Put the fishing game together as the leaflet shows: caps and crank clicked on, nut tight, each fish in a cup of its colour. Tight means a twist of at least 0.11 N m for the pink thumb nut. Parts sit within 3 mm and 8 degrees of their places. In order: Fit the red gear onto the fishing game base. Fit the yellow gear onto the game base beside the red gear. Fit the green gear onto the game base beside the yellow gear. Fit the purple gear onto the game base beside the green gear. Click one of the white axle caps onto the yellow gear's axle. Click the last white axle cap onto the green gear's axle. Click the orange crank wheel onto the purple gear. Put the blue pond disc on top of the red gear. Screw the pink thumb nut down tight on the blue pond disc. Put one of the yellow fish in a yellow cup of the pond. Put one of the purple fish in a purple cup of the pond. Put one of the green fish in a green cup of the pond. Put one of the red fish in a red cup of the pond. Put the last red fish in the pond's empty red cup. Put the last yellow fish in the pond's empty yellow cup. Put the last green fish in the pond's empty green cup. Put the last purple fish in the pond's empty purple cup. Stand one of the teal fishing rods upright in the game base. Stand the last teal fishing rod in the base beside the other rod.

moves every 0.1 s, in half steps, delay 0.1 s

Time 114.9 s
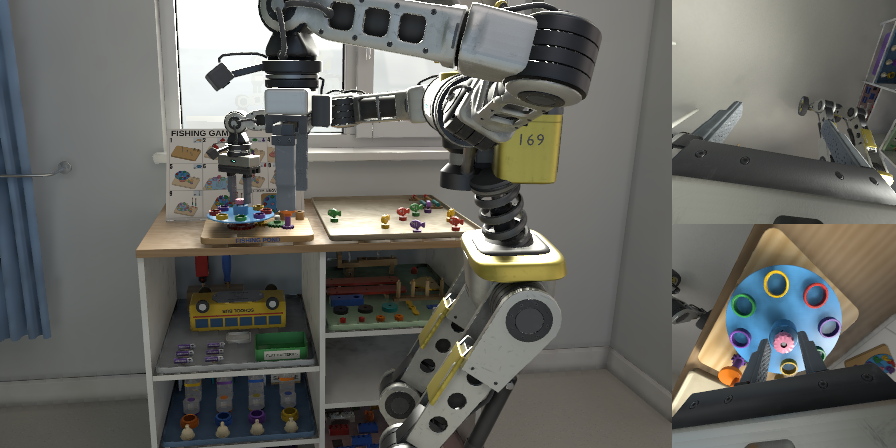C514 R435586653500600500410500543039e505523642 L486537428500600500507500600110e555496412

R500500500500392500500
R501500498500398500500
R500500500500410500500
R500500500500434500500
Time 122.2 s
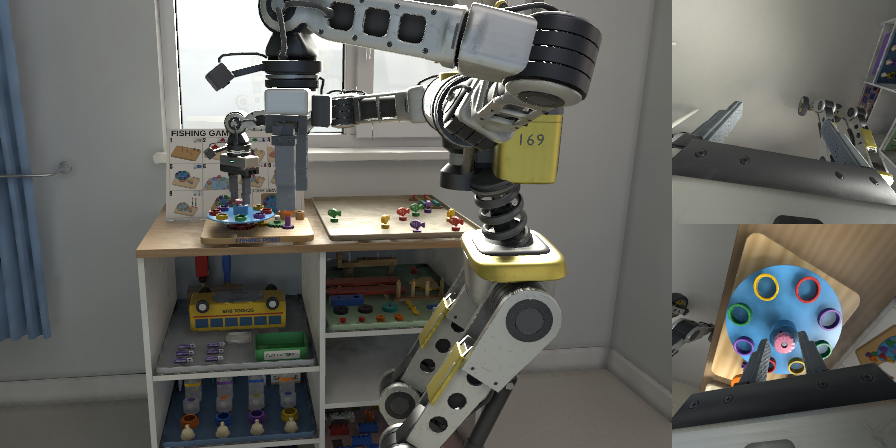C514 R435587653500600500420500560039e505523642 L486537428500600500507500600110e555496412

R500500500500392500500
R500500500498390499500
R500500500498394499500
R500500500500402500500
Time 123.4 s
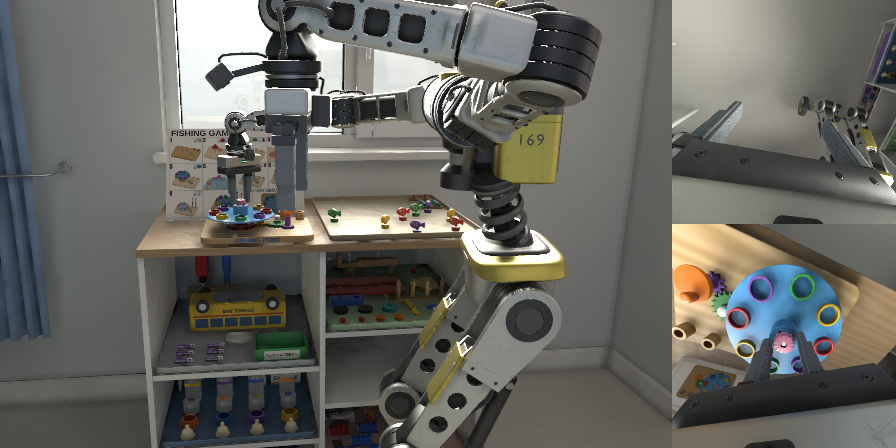C514 R435587653500600500425500434027e506523643 L486537428500600500507500600110e555496412

R500500500500500500494
hold
R500500500500500500494
hold
R500500500500510500500
R500500500500528500500
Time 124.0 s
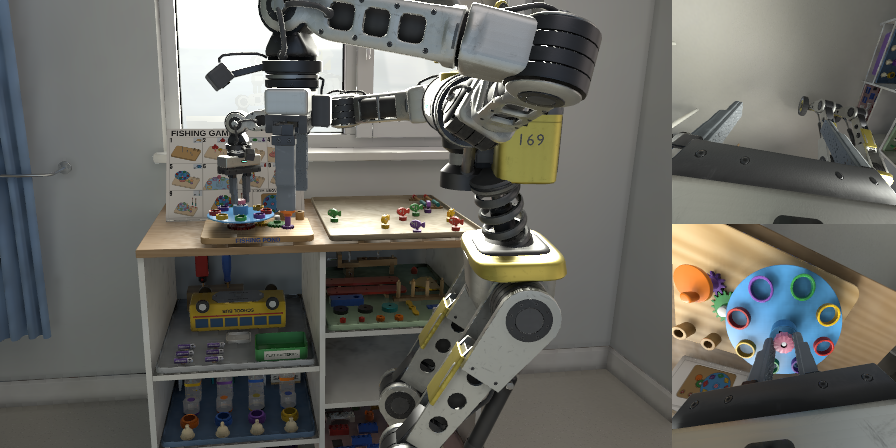C514 R435587653500600500425500433026e506523643 L486537428500600500507500600110e555496412

R500500500500554500500
R500500500500584500500
R500500500500602500500
R500500500500608500500
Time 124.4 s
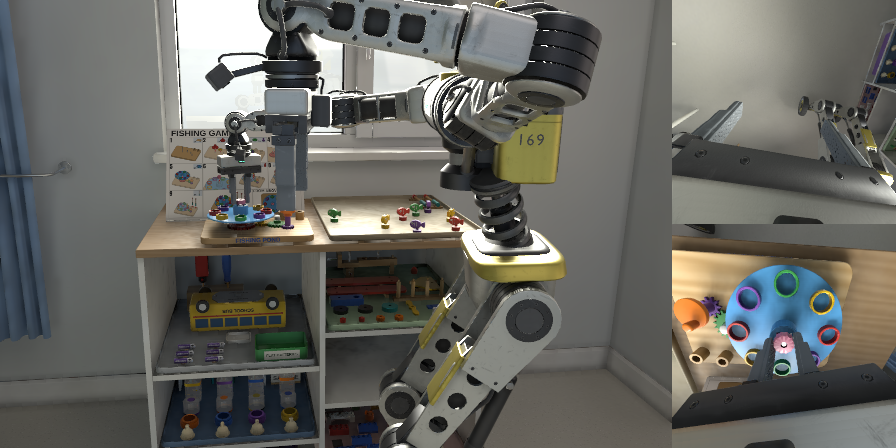C514 R435587653500600500409500459026e506523642 L486537428500600500507500600110e555496412

R500500500500608500500
R500500500500608500500e500492500
R500500500500608500500
R500500500500608500500
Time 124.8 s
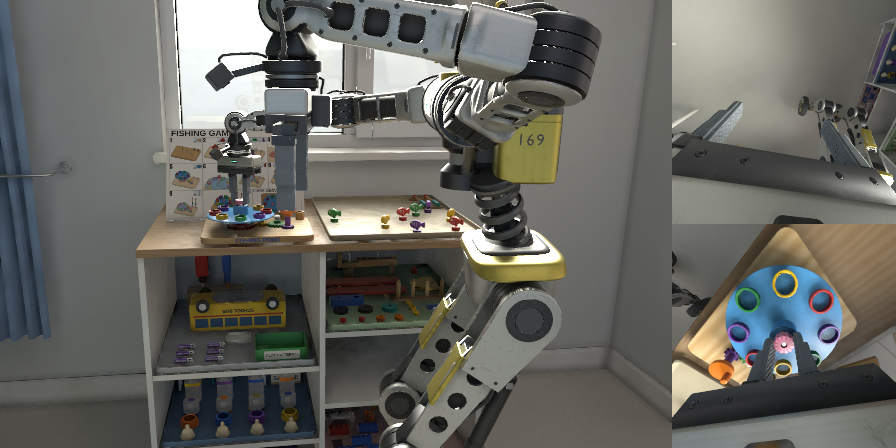C514 R435587653500600500412500547026e505523642 L486537428500600500507500600110e555496412

R500500500500610500500
R500500500500610500500
R500500500500608500500
R500500500500608500500
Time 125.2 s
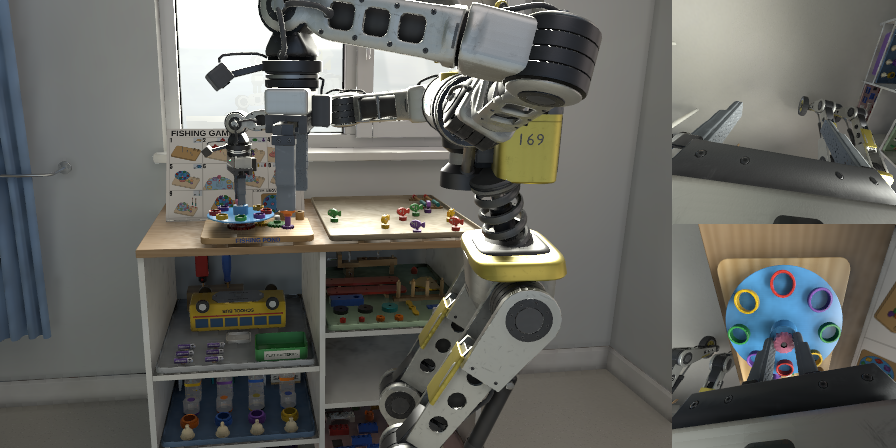C514 R435587653500600500475500597026e505522642 L486537428500600500507500600110e555496412

R500500500500608500500
R500500500500610500500
R500500500500610500500
R500500500500608500500
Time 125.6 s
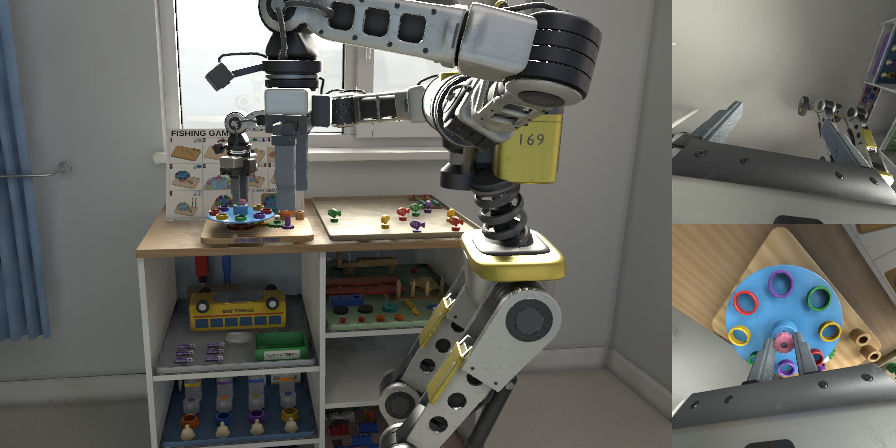C514 R435587653500600500554500584026e505522642 L486537428500600500507500600110e555496412

R500500500500608500500
R500500500500610500500
R500500500500610500500
R500500500500608500500
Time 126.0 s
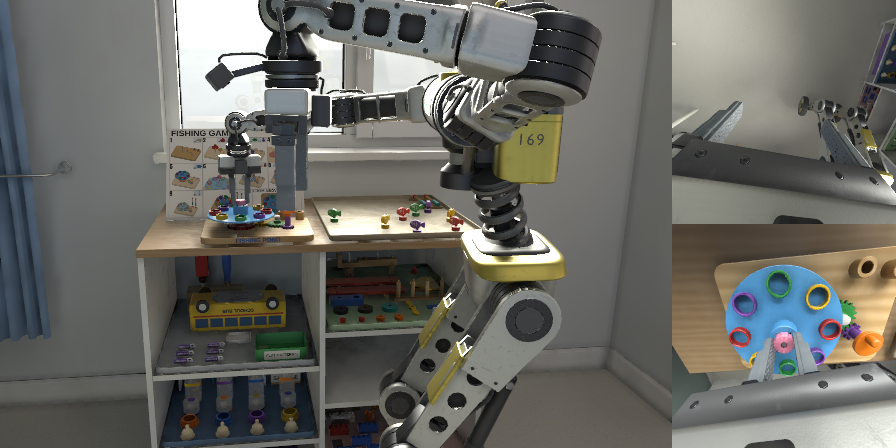C514 R435587653500600500596500527026e506523643 L486537428500600500507500600110e555496412

R500500500500608500500
R500500500500608500500
R500500500500604500500
R500500500500598500500
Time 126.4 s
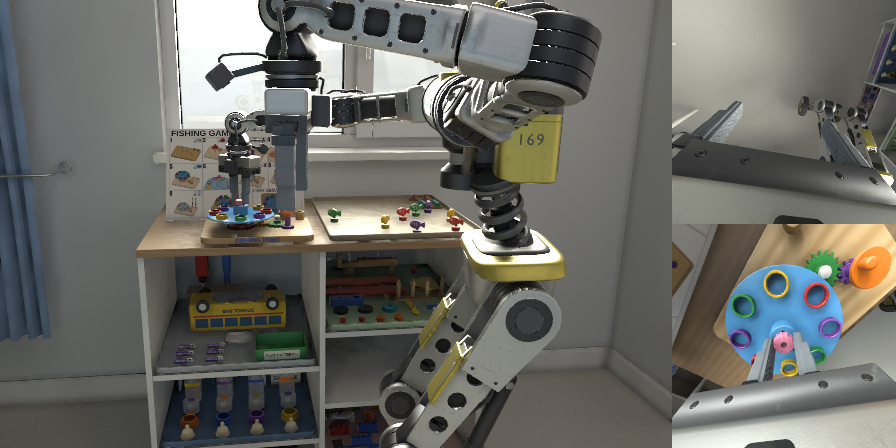C514 R435587653500600500580500440026e506523643 L486537428500600500507500600110e555496412

R500500500500580500500
R500500500500554500500
R500500500500530500500
R500500500500512500500
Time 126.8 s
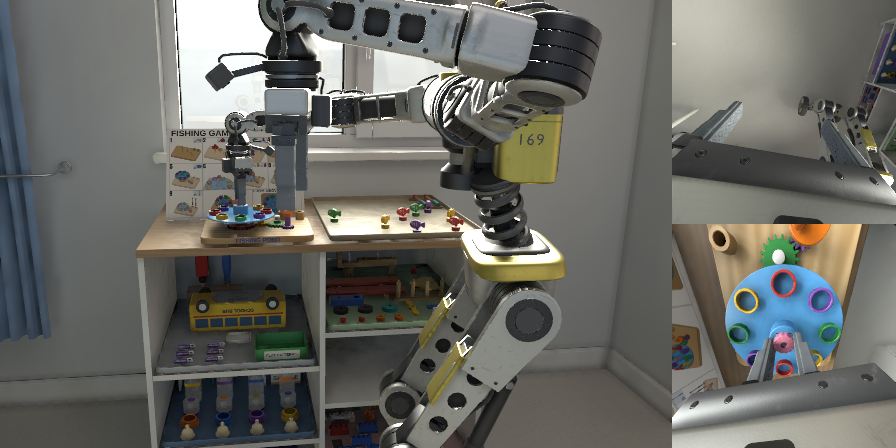C514 R435587653500600500532500405026e506523643 L486537428500600500507500600110e555496412

hold
hold
R500500500500500500513
hold
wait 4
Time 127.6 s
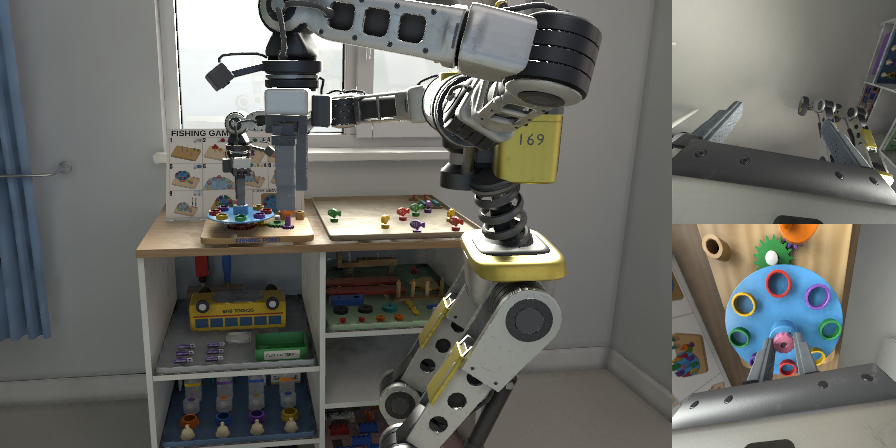C514 R435587653500600500527500404026e506523643 L486537428500600500507500600110e555496412

hold
hold
R500500500500490500500
R500500500500472500500
R500500500500446500500
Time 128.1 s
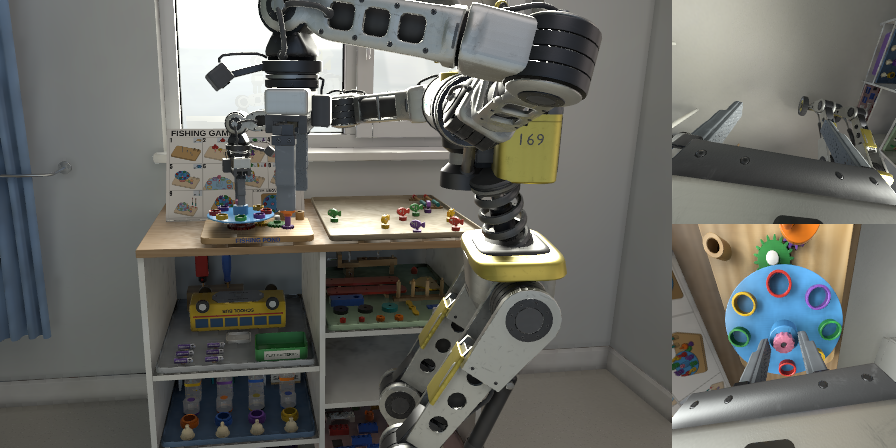C514 R435587653500600500530500405039e506523643 L486537428500600500507500600110e555496412

R500500500500416500500
R500500500500398500500
R500500500500394500500
R500502500500392500500
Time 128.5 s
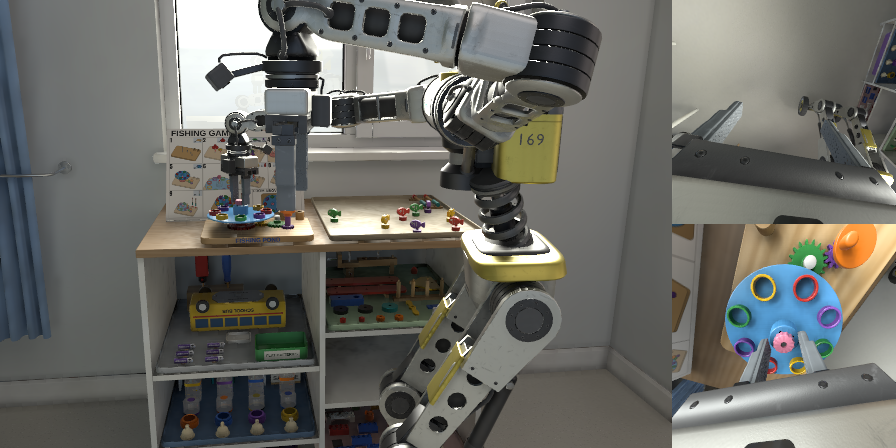C514 R435587653500600500577500436039e506523643 L486537428500600500507500600110e555496412

R500502500500392500500
R500500500500392500500
R500500500500390500500
R498500499500390500500
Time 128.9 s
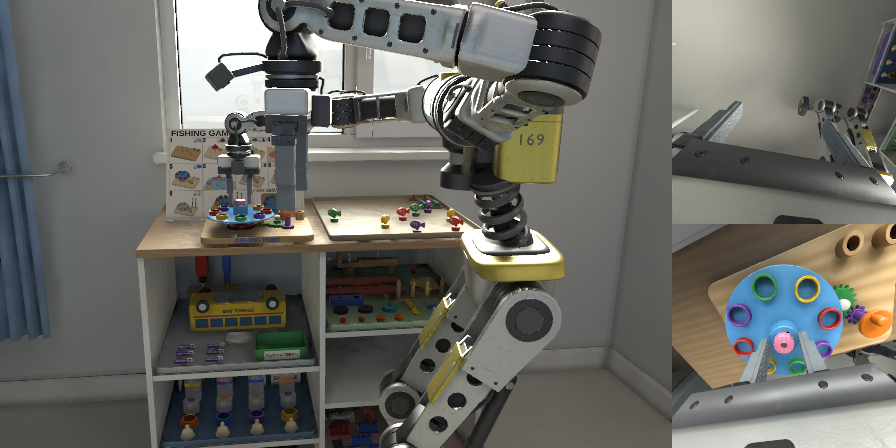C514 R435587653500600500599500513039e505523642 L486537428500600500507500600110e555496412

R500500500500392500500
R500500500500392500500
R500500500500392500500
R500500500500392500500
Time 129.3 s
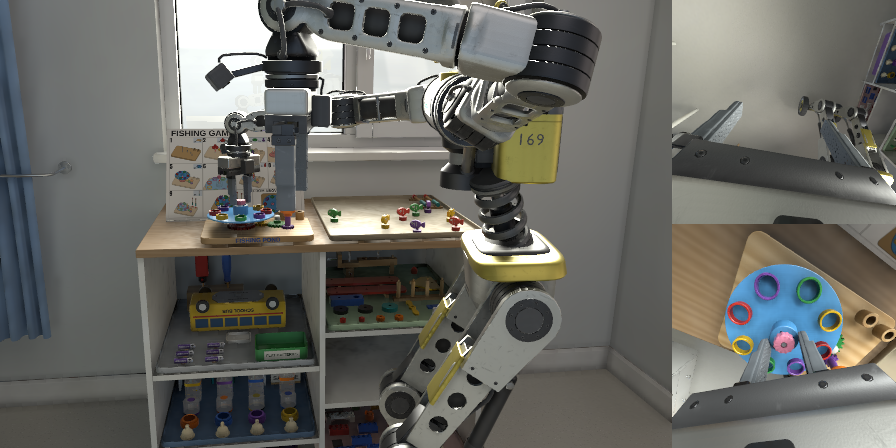C514 R435587653500600500558500582039e505523642 L486537428500600500507500600110e555496412

R500500500500390500500
R500500500500390500500
R500500500500392500500
R500500500500392500500
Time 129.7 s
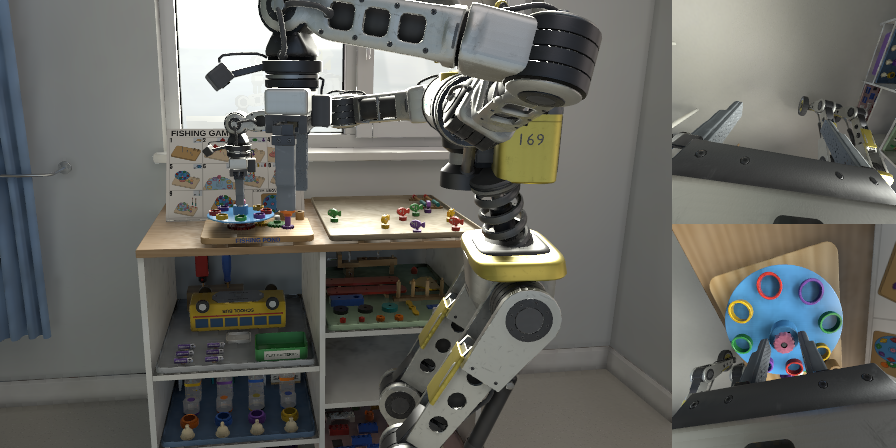C514 R435587653500600500479500598039e505523642 L486537428500600500507500600110e555496412

R500500500500392500500
R500500500500392500500
R500500500498392499500
R500500500498390499500
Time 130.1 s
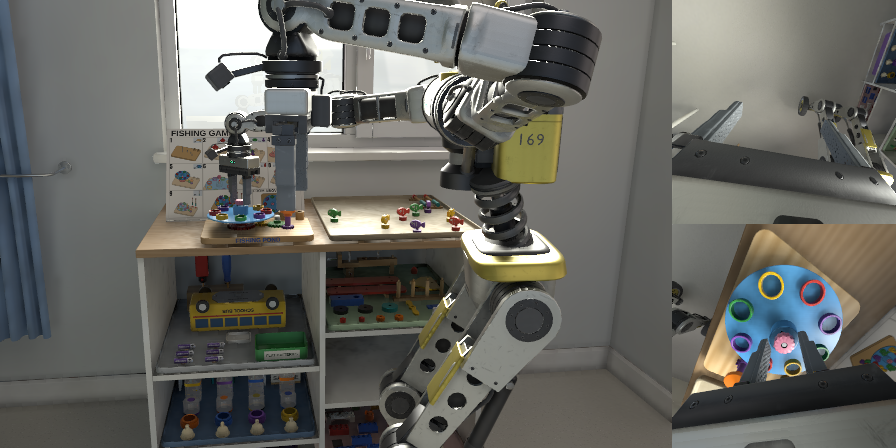C514 R435587653500600501414500551039e506523643 L486537428500600500507500600110e555496412

R500500500500390500500
R500500500500396500500
R500500500500404500500
R500500500500420500500
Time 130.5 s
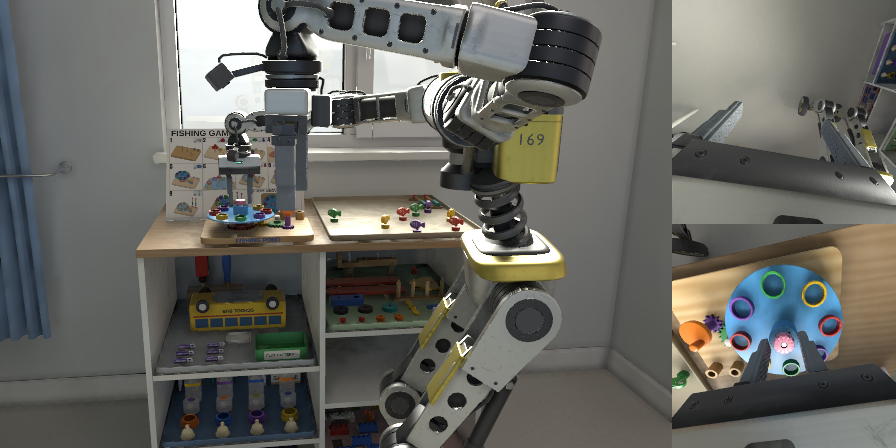C514 R435587653500600500404500473039e505523642 L486537428500600500507500600110e555496412

R500500500500446500500
R500500500500470500500
hold
R500500500500498500494
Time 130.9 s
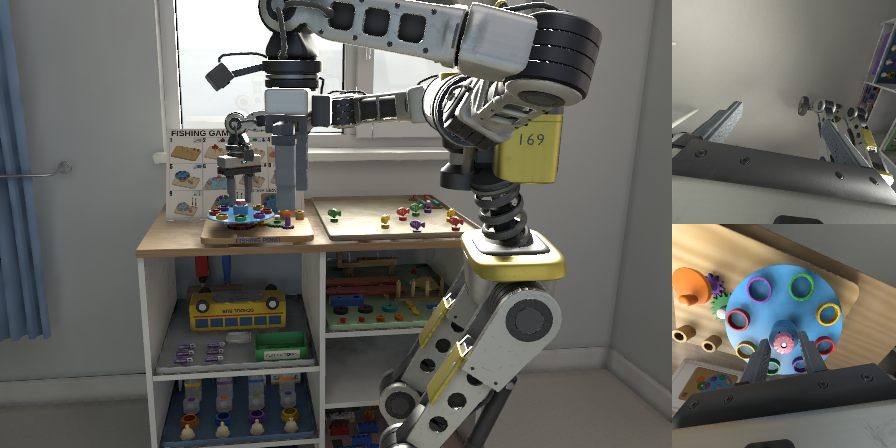C514 R435587653500600500425500434039e506523643 L486537428500600500507500600110e555496412

hold
R500500500500500500494
hold
R500500500500500500494
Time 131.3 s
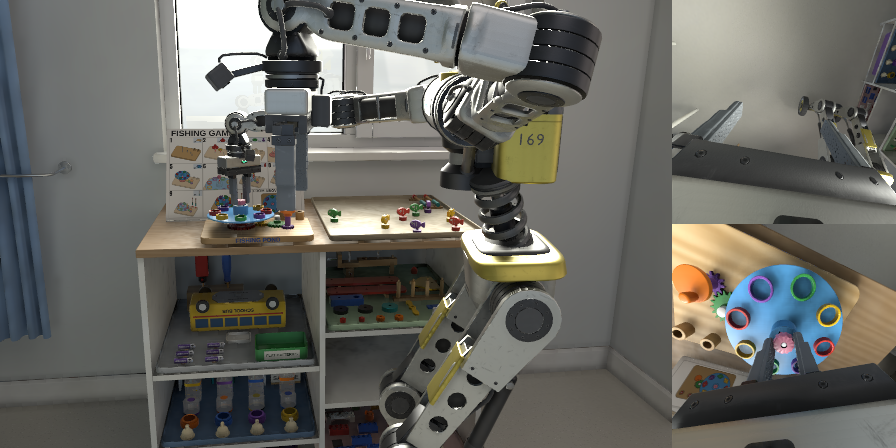C514 R435587653500600500425500433027e506523643 L486537428500600500507500600110e555496412

hold
R500500500500512500494
R500500500500528500500
R500500500500554500500
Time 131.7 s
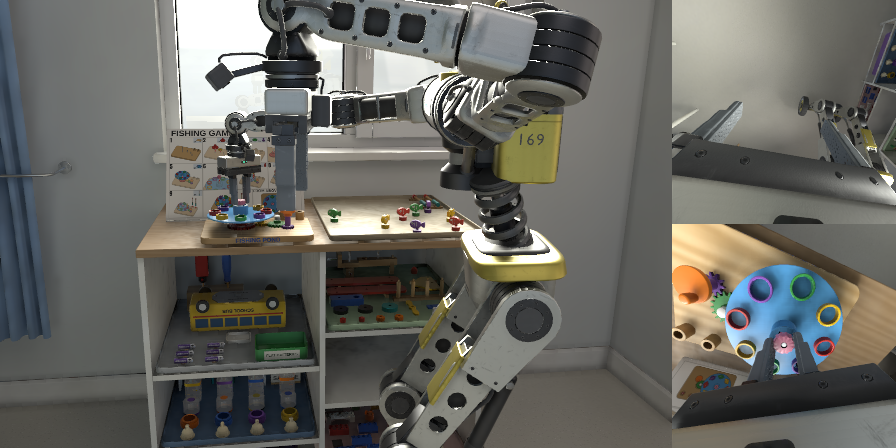C514 R435587653500600500423500436026e506523643 L486537428500600500507500600110e555496412

R500500500500584500500
R500500500500602500500
R500500500500606500500e500492500
R500500500500608500500
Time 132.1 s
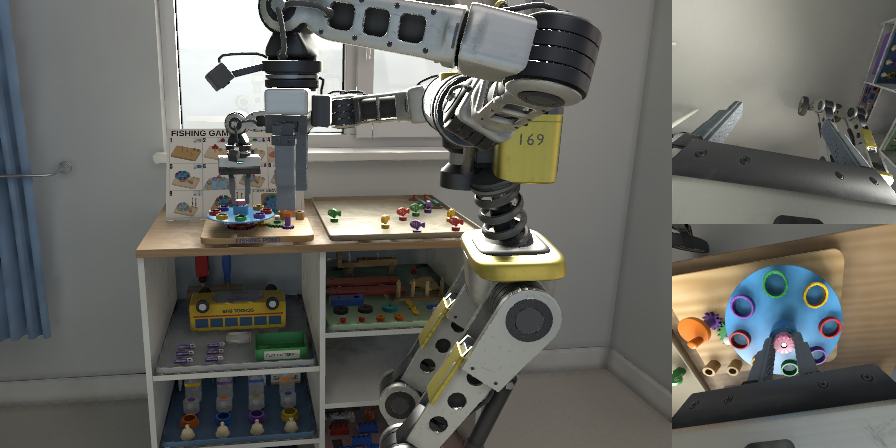C514 R435587653500600500401500488026e506523642 L486537428500600500507500600110e555496412

R500500500500608500500
R500500500500608500500
R500500500500610500500
R500500500500610500500
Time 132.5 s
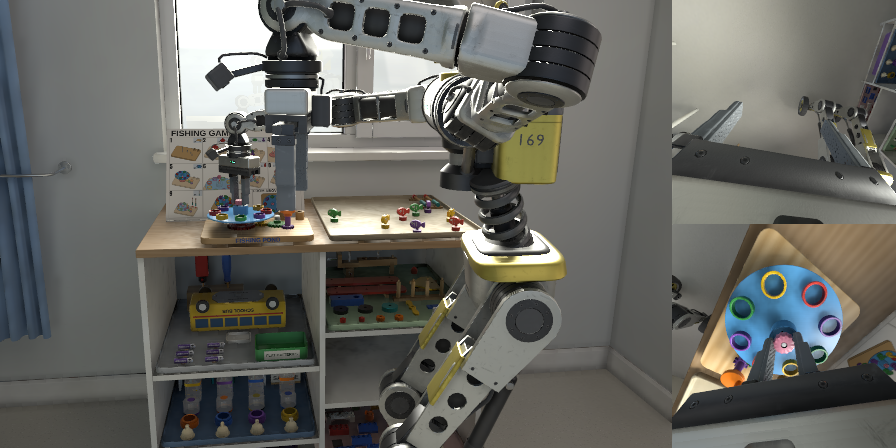C514 R435587653500600500423500564026e505522642 L486537428500600500507500600110e555496412

R500500500500608500500
R500500500500608500500
R500500500500610500500
R500500500500610500500
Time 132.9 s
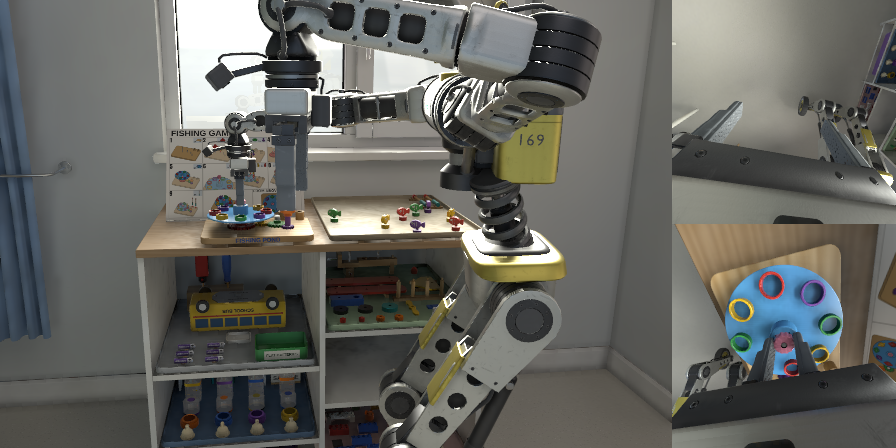C514 R435587653500600500495500600026e505523642 L486537428500600500507500600110e555496412

R500500500500608500500
R500500500500608500500
R500500500500608500500
R500500500500608500500
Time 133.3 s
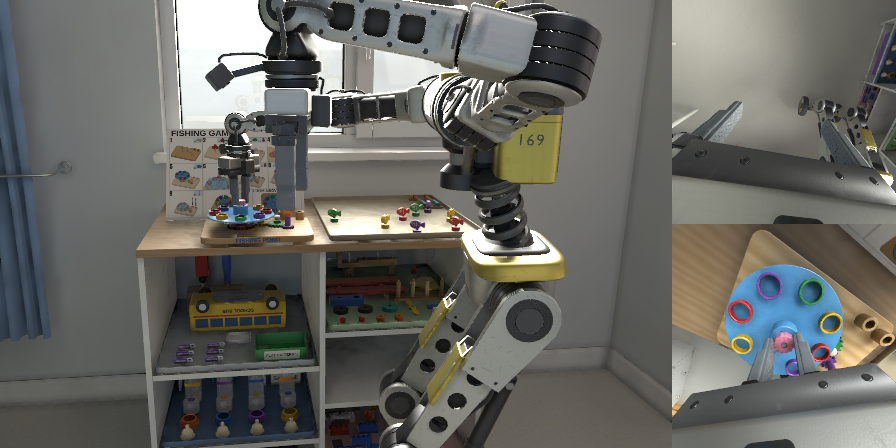C514 R435587653500600500562500578026e505523642 L486537428500600500507500600110e555496412

R500500500500610500500
R500500500500610500500
R500500500500608500500
R500500500500608500500
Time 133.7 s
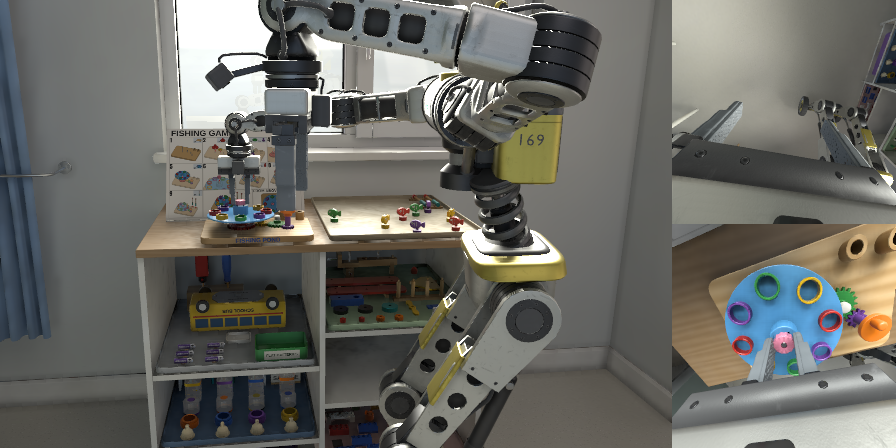C514 R435587653500600500600500497026e505523642 L486537428500600500507500600110e555496412

R500500500500610500500
R500500500500606500500
R500500500501600498500
R500500500501582498500
